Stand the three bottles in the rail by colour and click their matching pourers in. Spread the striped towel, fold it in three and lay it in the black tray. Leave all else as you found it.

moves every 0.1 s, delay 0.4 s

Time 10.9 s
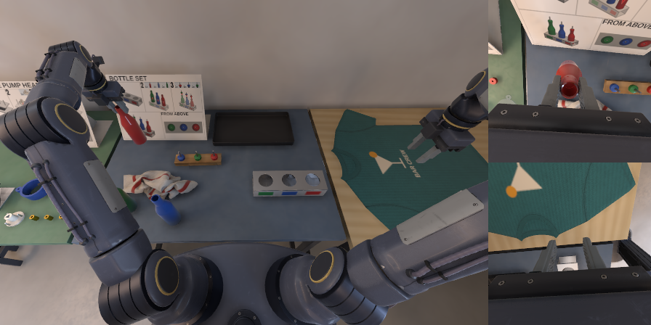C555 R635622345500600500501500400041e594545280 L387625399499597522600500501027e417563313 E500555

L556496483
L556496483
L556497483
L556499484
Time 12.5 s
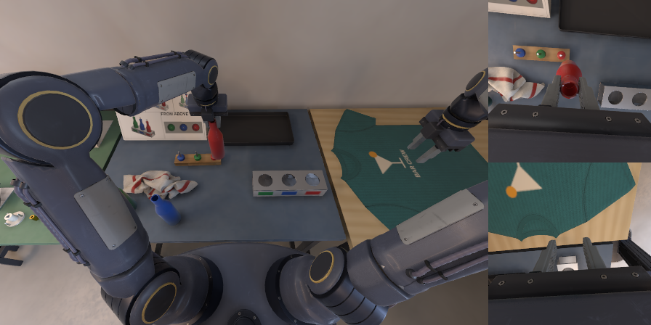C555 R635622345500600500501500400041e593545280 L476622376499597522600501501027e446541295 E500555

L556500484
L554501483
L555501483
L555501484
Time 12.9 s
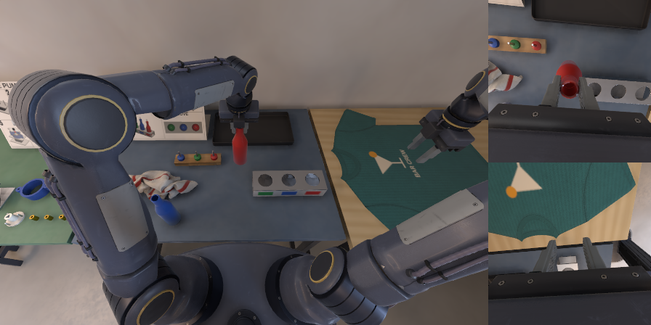C555 R634622345500600500501500400041e593545280 L502622369499598522600501501027e457541296 E500555

L556500484
L555501484
L555501483
L554501484
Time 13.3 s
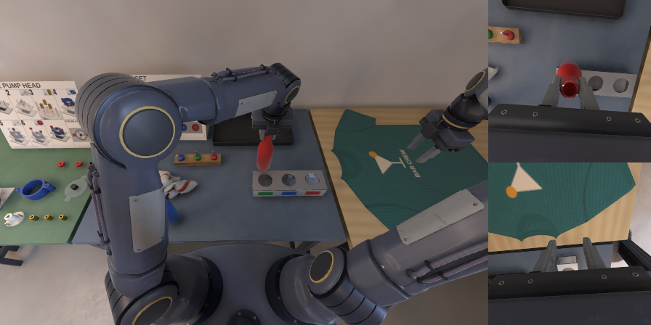C555 R634622345500600500501500400041e593545280 L525623363499598522600501501027e470544298 E500555

L554500484
L553501484
L540507487
L527511491
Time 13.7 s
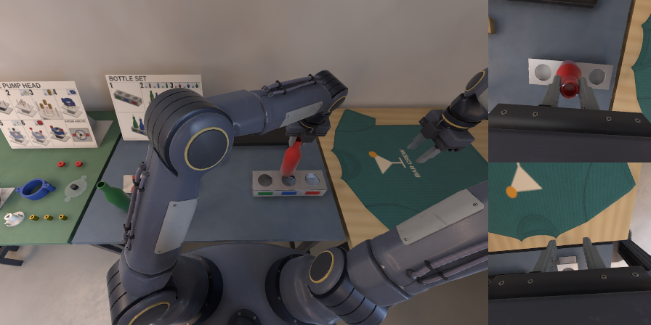C555 R634622345500600500501500400041e593545280 L548624357499598522600501501027e486551298 E500555

L512508496
hold
hold
hold
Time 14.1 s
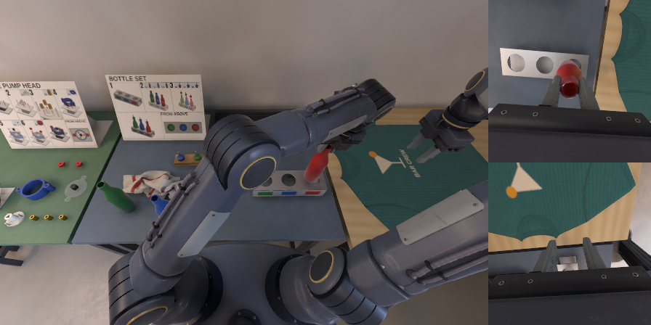C555 R634622345500600500501500400041e593545280 L569626351499598522600501501027e502561298 E500555

hold
hold
L498498499
L497498499
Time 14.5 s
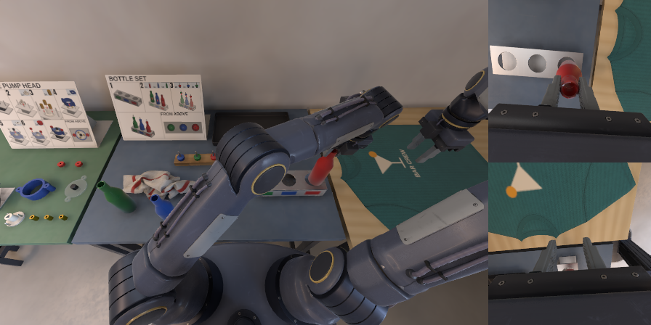C555 R634622345500600500501500400041e593545280 L573628350499598522600500501027e505564298 E500555

hold
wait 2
L497503502
L495508504
L495514504
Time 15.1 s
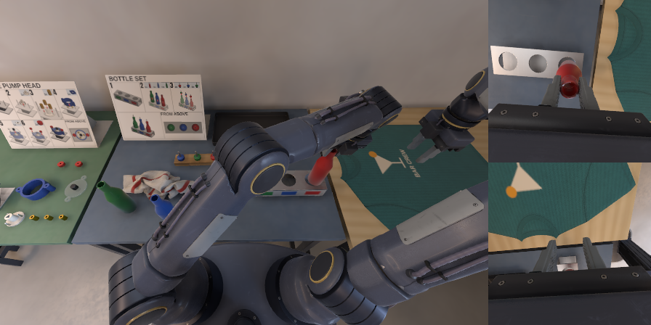C555 R634622345500600500501500400041e593545280 L572628350499598522600500501027e505564298 E500555

L497518501
L499525499
L499527498
L499524498
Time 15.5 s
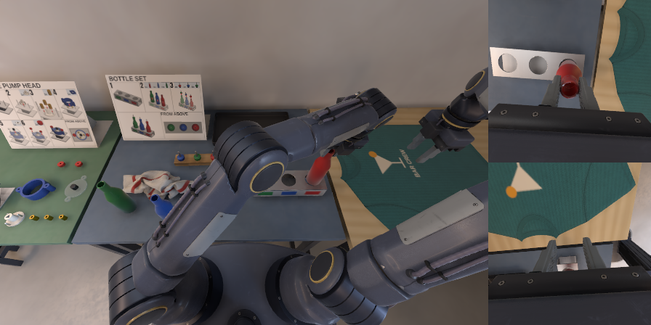C555 R634622345500600500501500400041e593545280 L571631352499597522600500501027e504564298 E500555

L498516498
L499507499
L499501499
hold
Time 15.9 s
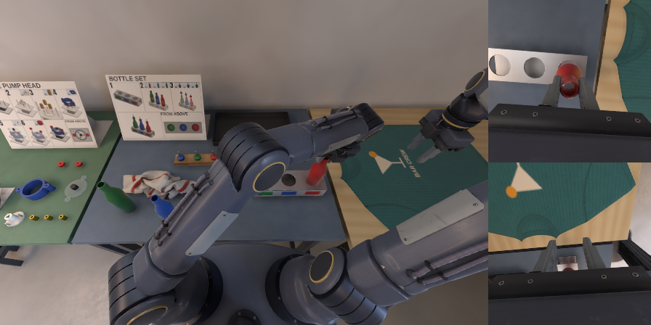C555 R634622345500600500501500400041e593545280 L571642352499597522600500501027e505566299 E500555

hold
L499500498500500500521
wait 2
L499500499
hold
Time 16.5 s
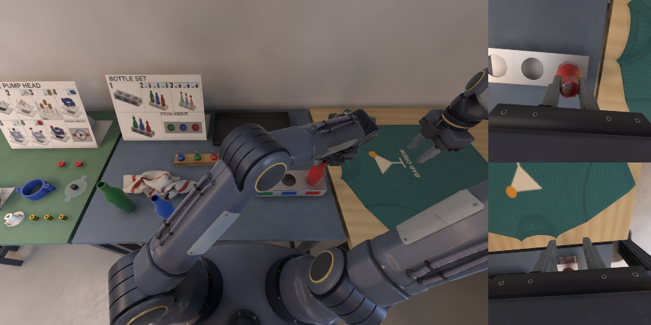C555 R634622345500600500501500400041e593545280 L571645352499597522600500501027e506567300 E500555

hold
L499491499
L499477499
L493464497500500499512
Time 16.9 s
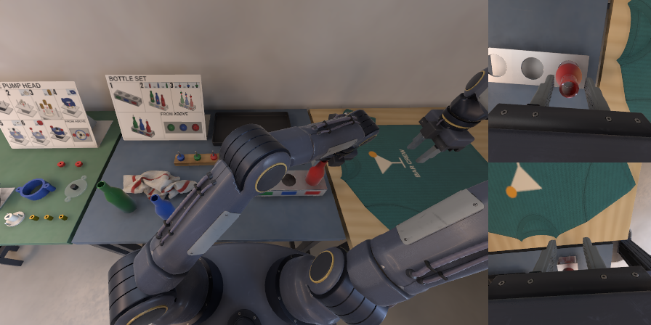C555 R634622345500600500501500400041e593545280 L571645352499598522600501501048e506567300 E500555

L482461494
L467468491499500500500
L454483487498500501500
L447495485497500500500
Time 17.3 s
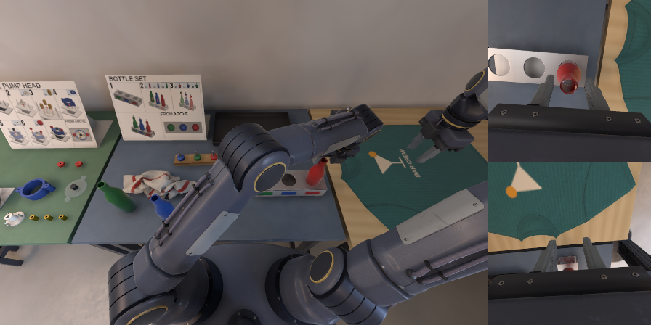C555 R634622345500600500501500400041e593545280 L571641352499598522600501501048e506566299 E500555

L444499484497500500500
L443499484497500500500
L444499484497500501500
L443499484497499501500
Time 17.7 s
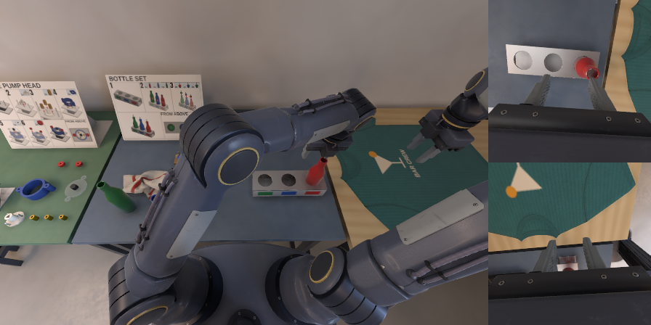C555 R634622345500600500501500400041e593545280 L557629348500598520600500501060e494554296 E500555

L444499484497499500500
L445499484497500500500
L445499484497500500500
L444499484497500501500
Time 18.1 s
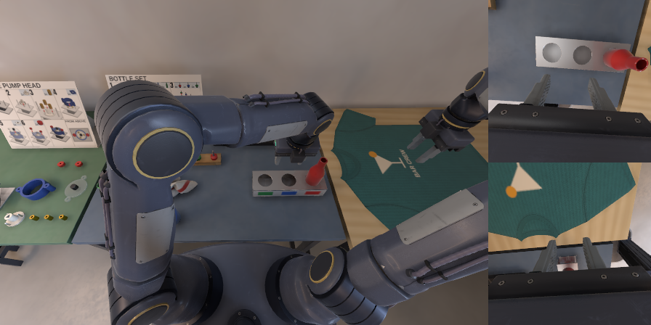C555 R634622345500600500501500400041e593545281 L537629342500599517600500501060e476543291 E500555

L445499484497500501500
L445499484497500501500
L444499484497500500500
L445499484497500500500
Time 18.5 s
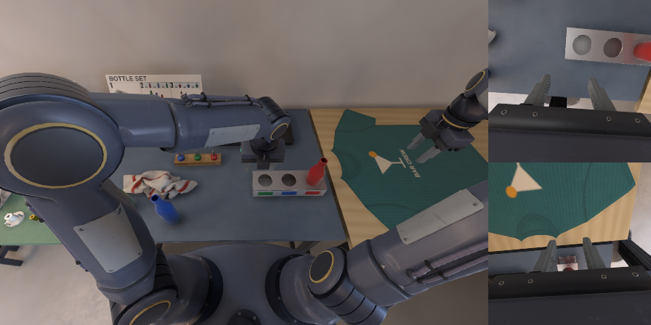C555 R634622345500600500501500400041e593546281 L512629335500599513600499501060e458537285 E500555

L445499484
L443499484497500501500
L445499484497500501500
L445499485497500501500
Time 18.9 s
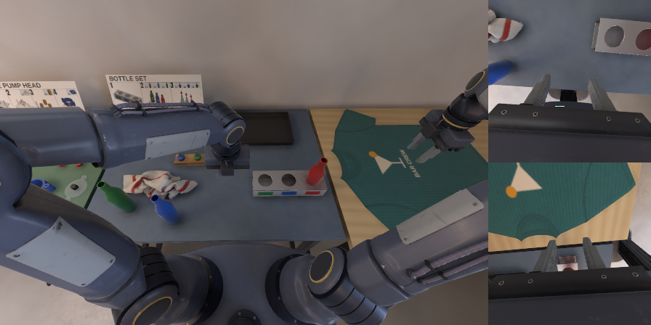C555 R634622345500600500501500400041e593546281 L490629329500600509600499501060e442535276 E500555

L443500484497499500500
L444500484497499500500
L445499484497500501500
L449499485
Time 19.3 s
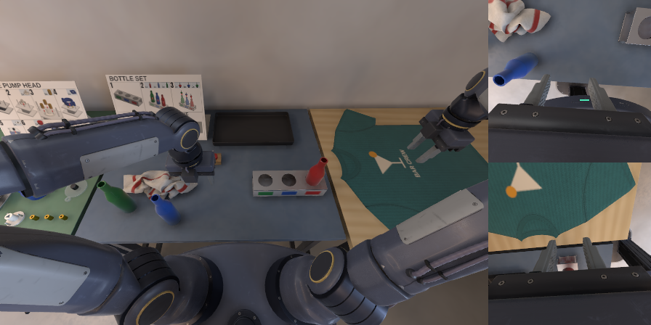C555 R635622345500600500501500400041e594546281 L467629323500600505600500501060e428536263 E500555

L459499488498500501500
L473499492
L487499497
hold
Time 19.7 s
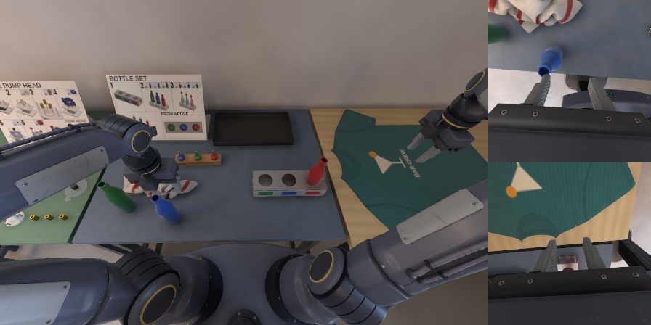C555 R635622345500600500501500400041e594546281 L445629316500600501600500501060e419539249 E500555

hold
hold
hold
hold
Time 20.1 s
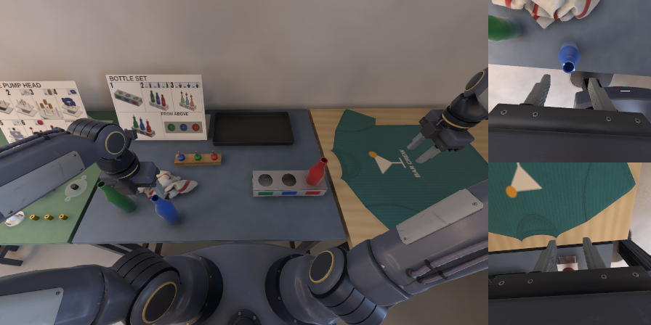C555 R635622345500600500501500400041e594546281 L435629314500600500600500501060e417541243 E500555

hold
L500500499
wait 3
L499510501
L499521502
L498530502
L498534502
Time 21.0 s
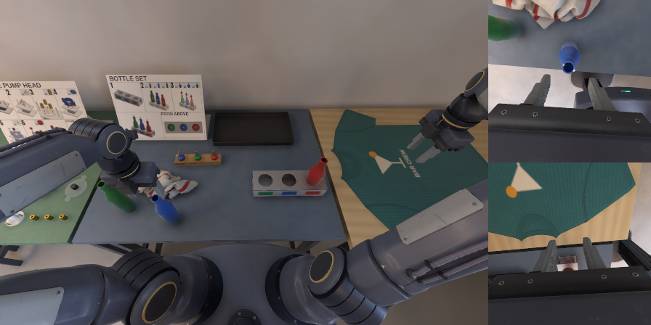C555 R635622345500600500501500400041e594546281 L436629314500600500600500501060e417541243 E500555

L498531501
L499523500
L499513498
hold
